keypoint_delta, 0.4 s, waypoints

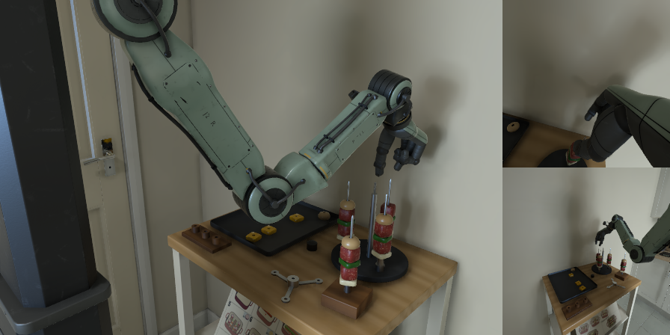R 347 337 1002, -14 96 24, 85 -1 53, 29, tips 19 23 149, 19 89 150, 8 53 89, -14 48 79. Base. Camera 584, 0 32 95, 100 1 0

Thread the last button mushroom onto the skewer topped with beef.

R419553600525504513530505472t500500500i500499500m500500500r500500499 B500500500
